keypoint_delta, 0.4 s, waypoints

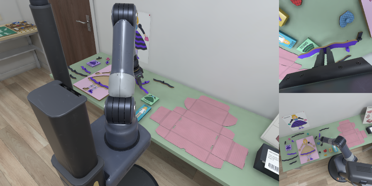R 17 668 962, 28 95 13, -44 0 90, 10. Base. Camera 763, 1 61 79, 100 -2 0

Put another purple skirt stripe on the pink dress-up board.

R370500558489500527491500503 B500500500
